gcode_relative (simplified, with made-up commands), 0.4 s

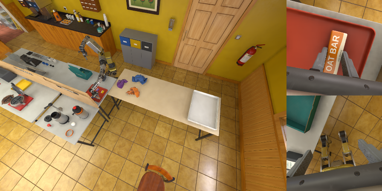R 336 -57 302, 0 0 -100, 0 -100 0, 110. L 282 741 20, -16 13 -98, 64 77 0, 34. Base. Camera -258 1918 1733, -13 -49 -86, -96 28 -1

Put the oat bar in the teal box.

T2 G91 G1 X0.2 Y-0.9 Z0.0 A0.0 B0.0 C0.0 S30.7
